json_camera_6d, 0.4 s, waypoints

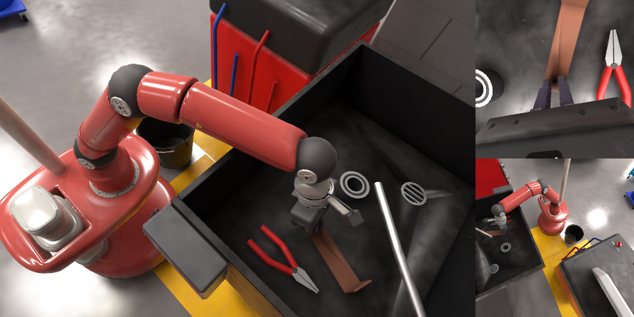R 175 151 621, 22 67 71, -60 67 -44, 16. Camera 1331, 7 -50 -86
{"arm": {"position": [0.175, 0.151, 0.621], "rotation": [0.768, 0.331, -0.549, -0.601, 0.669, -0.437], "gripper": 0.016}}

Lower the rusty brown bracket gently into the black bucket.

{"arm": {"position": [0.136, 0.129, 0.641], "rotation": [0.772, 0.344, -0.535, -0.601, 0.668, -0.439], "gripper": 0.016}}
